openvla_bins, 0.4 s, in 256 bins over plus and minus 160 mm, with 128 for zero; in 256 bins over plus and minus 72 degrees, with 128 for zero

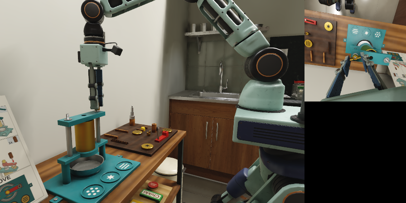R -188 0 624, -1 99 17, -4 17 -99, 37. Base. Camera 339, 1 -99 -17

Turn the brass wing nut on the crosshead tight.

128 128 128 129 142 130 51 128 128 128
